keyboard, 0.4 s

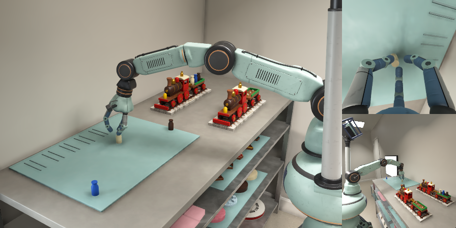R -210 617 1306, -23 97 -2, -56 -11 82, 25, tips 0 -21 147, 18 10 147, -18 11 147. Base. Camera 683, 0 39 92, 100 -1 0

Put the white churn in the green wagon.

> f8 x23 thumb 0 2 -2 index -2 -1 -2 middle 2 -2 -2
